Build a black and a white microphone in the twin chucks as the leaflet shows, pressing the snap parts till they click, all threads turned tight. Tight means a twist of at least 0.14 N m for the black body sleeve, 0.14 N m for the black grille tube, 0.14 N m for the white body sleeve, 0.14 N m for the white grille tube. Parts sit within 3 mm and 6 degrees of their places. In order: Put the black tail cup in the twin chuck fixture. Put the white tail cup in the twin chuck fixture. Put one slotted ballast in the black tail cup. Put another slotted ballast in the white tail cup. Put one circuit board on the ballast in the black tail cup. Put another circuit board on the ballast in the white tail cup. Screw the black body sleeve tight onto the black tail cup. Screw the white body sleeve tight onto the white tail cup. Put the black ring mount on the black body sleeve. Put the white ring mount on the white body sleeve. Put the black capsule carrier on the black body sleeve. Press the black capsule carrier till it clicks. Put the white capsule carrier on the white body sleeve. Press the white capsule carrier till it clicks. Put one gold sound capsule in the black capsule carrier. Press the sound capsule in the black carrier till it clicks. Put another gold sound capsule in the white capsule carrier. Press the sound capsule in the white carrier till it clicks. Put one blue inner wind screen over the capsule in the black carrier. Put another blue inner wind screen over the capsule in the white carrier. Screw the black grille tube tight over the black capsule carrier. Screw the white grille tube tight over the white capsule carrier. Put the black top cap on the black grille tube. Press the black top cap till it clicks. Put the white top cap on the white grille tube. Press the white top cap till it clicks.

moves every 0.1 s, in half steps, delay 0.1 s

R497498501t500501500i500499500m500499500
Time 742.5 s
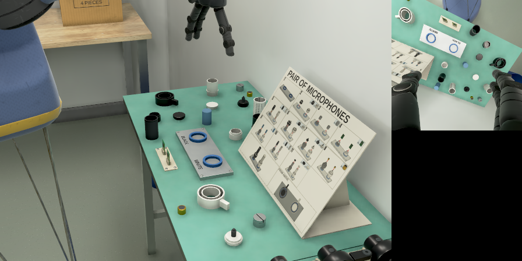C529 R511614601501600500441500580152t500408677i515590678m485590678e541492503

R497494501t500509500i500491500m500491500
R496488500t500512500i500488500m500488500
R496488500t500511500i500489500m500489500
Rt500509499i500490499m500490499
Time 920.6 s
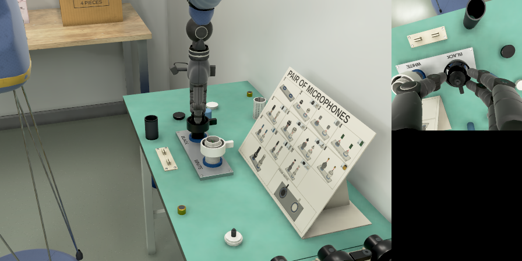C529 R502664586500600499501501600045t500466677i515533679m485533678e512534489

R495448505e496470491
R498454512
R499472528
R499490540
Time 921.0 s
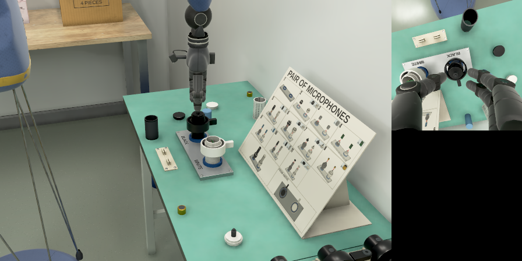C529 R501656589500600500501500600045t500466677i515533679m485533678e512529490

R499500538
R497502528
R495500515
R497498504
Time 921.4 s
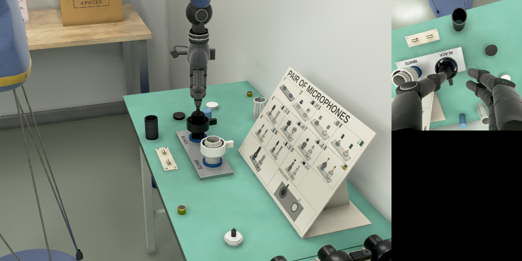C529 R502656595500600500500500600045t500466677i515533679m485533678e513530496

hold
hold
R496500501
R496502501
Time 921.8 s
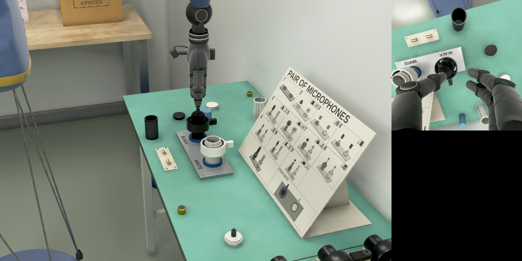C529 R502656595500600500501500600045t500466677i515533679m485533678e513530496

R496506499
R498510500
R498510498
R496512499
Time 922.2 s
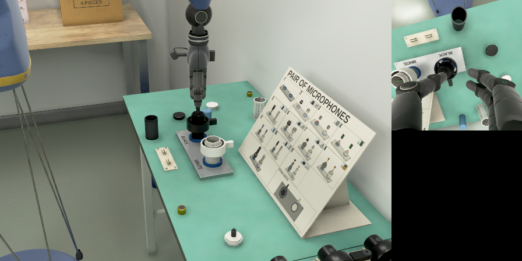C529 R502658595500600500501500600043t500467676i515533679m485533678e513531496

R498516500
R498518500
hold
Rt500496502
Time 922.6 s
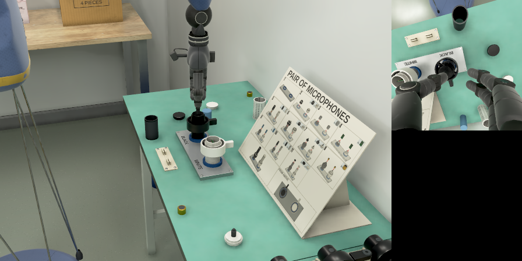C529 R502658595500600498501502600042t500468675i515533679m485533678e513531497

R496508501e498504489
R495500503t500495502
R497492504
R497484504t500496502
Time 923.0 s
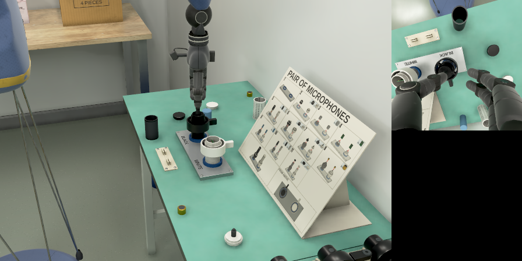C529 R502658595500600499501501600045t500466677i515533679m485533678e513530497

hold
Rt500501500
R496496501t500502499
hold
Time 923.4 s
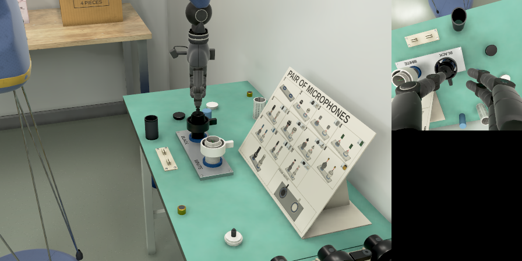C529 R501656595500600500500500600045t500465677i515533679m485533678e513529496

R498496500t500498499i500503499m500504500
R500488490t500493499i500507499m500507500
R502480476t500494500m500507500
R507482452t500496500i500505500
R508488430e483494426
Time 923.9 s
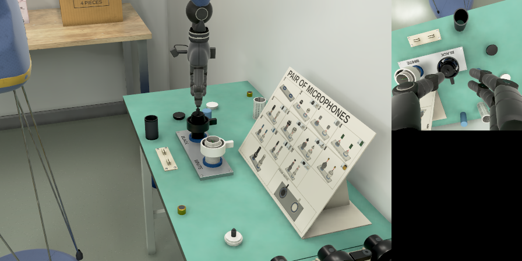C529 R502654591500600500501500600057t500460676i515539678m485539678e511528489

R512496411e476496406
R516498397e468504393
R515504391e462508385
R516506389e457510391
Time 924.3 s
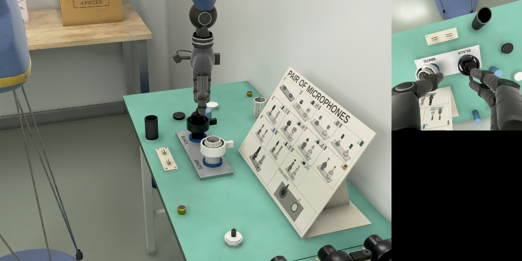C529 R506653570500600500501500600058t500459676i515540678m485540678e504527467

R516506391e452512392
R518508389e448516395
R518512391e445516399
R516514389e440514402
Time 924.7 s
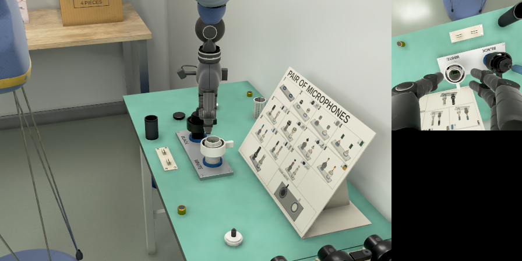C529 R510656546499600501500499600058t500459676i515540678m485540678e492530444

R516516391e437520407
R516518389e433522409
R516518391498500498500e433524419
R518520391e431522421
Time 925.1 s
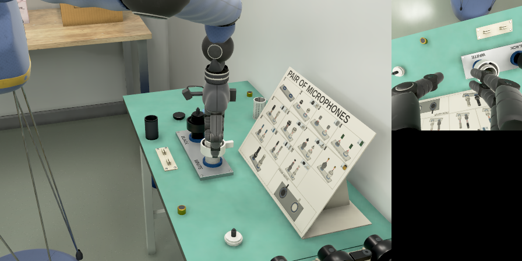C529 R513660521499600501500499600058t500459676i515540678m485540678e478534424

R517526391e433524431
R517526393e436518438
R515532393
R514534397
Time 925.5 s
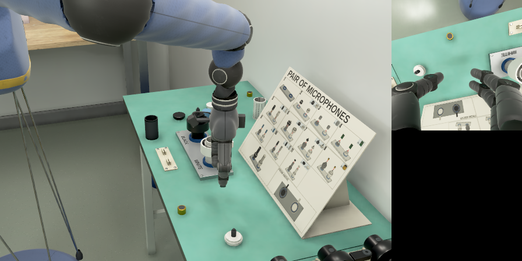C529 R518666497500600501500499600058t500459676i515540678m485540678e463539410

R513538403
R512538411
R511536427
R508532445
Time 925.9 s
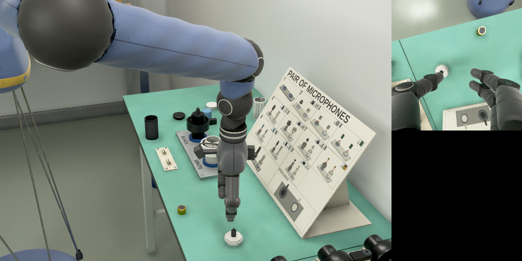C529 R521675476500600500500500600058t500459676i515540678m485540678e454543403

R504526464
R502520480
R497510491
hold
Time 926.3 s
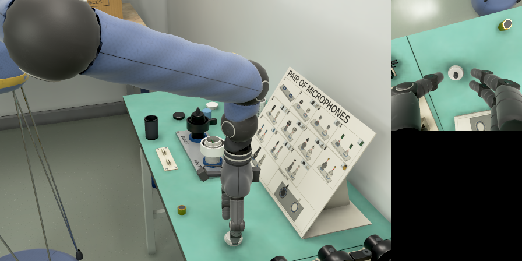C529 R522681469500600500500500600058t500459676i515540678m485540678e452545402

hold
hold
hold
R500508500t500505500i500495500m500495500
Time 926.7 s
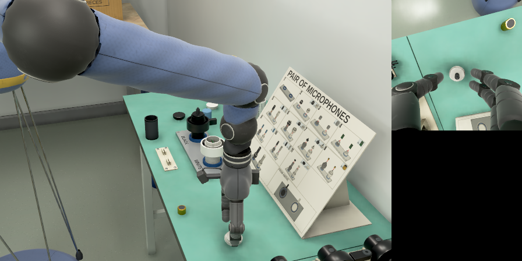C529 R522681469500600500500500600058t500459676i515540678m485540678e452545402

R500520500
R498522502m500495500
R498520502t500505500i500495500m500495500
R498512502t500505500i500495500m500495500
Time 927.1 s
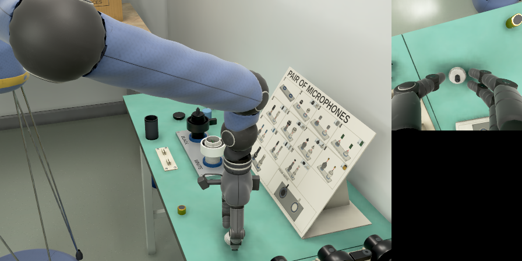C529 R522687468500600500500500600048t500464676i515535678m485535678e454546404

R498506502t500505500i500495500m500495500e500512502
Rt500505500i500495500m500495500
Rt500505500i500495500m500495500
Rt500505500i500495500m500495500
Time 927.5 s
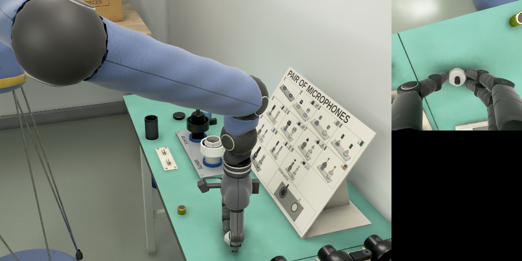C529 R522688469500600500500500600037t500470677i515529678m485529678e454547404

Rt500499500i500499500m500495500
Rt500502499i500499499m500499499
Rt500505498i500497499m500497499
R498496500t500509498i500495499m500496499
R498486502i500495499m500495499
R497472508i500494499
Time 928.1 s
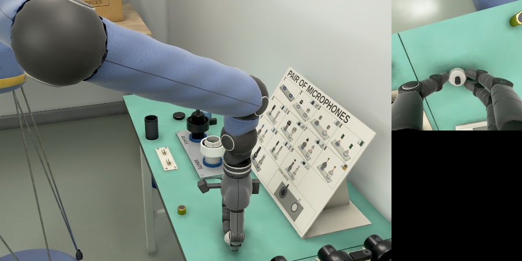C529 R522687468500600500500500600034t500472676i515528678m485528678e453547403

R493462525t500507498m500494498
R490458545i500493498
R490456565
R489454583
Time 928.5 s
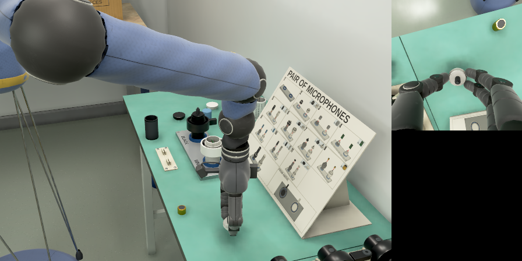C529 R521679477501600500500500600033t500472676i515527678m485527678e455545405

R487454597e551486536
R486454603e553480544
R485456605
R483458607
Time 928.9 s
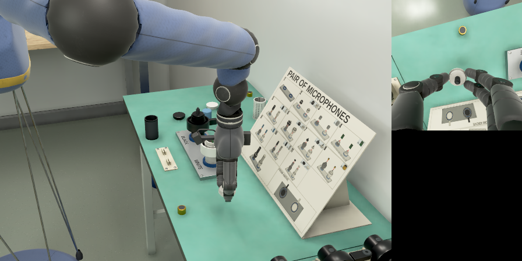C529 R519669499501600500500500600033t500472676i515527678m485527678e467542414

R483460609
R483462607e562482564
R484462609e563480570
R484464609e562482576
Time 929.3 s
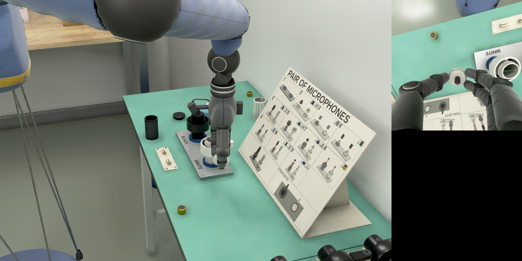C529 R516661523501600500500500600033t500472676i515527678m485527678e481538428

R483468605e556484573
R487470597
R487480581
R488490565
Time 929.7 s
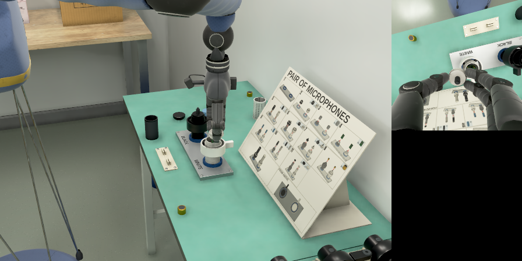C529 R513656544501600499500501600033t500472676i515527678m485527678e493535444

R492500545
R495508528
R496506513
hold
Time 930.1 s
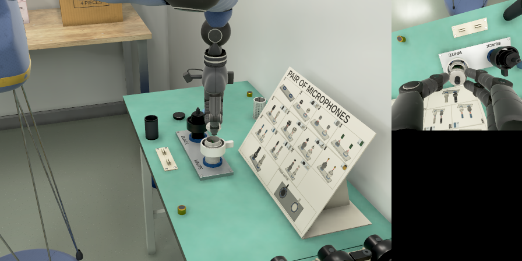C529 R513657550500600500500500600033t500472676i515527678m485527678e497536450

hold
hold
R498506502498500502500
R498516502
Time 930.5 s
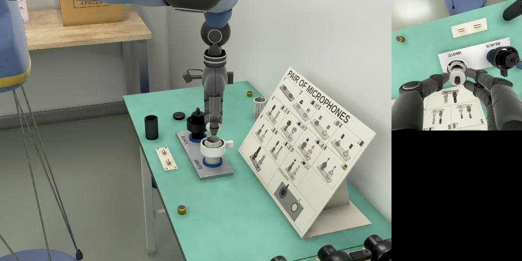C529 R513658551500600499500501600033t500472676i515527678m485527678e497536451

R497520504498500502500e506506511
R496516501
R496512501
R496510499
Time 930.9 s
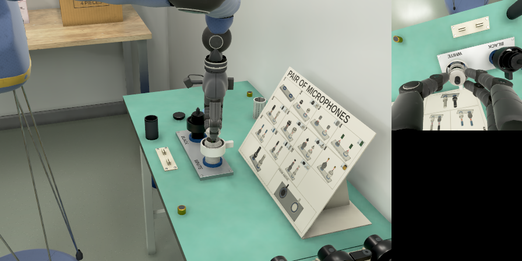C529 R512662551499600498500502600033t500472676i515527678m485527678e498537453

hold
R498500502
hold
hold
R498500502i500495499m500496499
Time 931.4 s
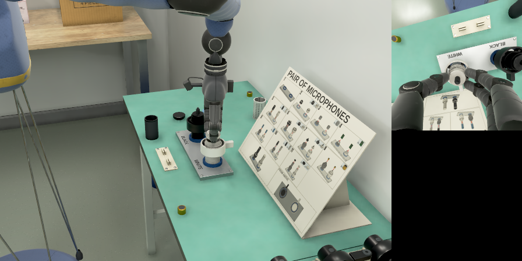C529 R512663551499600498500502600033t500472676i515527678m485527678e498538453

R498504502t500505498i500496499
R498504502t500504499i500497500m500497500
R498504502m500498500
Rt500503499i500498499
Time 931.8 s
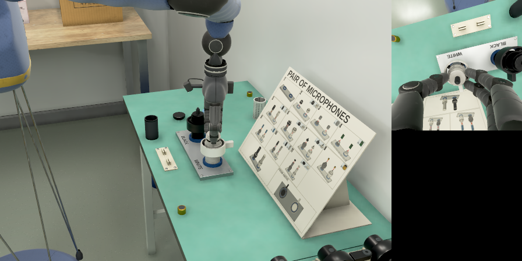C529 R513664551499600498500502600034t500471676i515528678m485528678e499539453

R496502501
R496502501i500498499
R498504500m500499500
hold
